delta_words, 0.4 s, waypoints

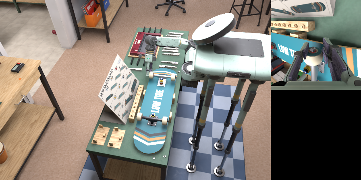R 14 1232 1343, -12 86 -49, 21 50 84, 37. Base. Camera 1346, -5 72 69, 100 7 0

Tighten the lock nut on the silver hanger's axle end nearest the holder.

R down 2 near 2 tipaway 10 tipright 2 close 15 B500500500
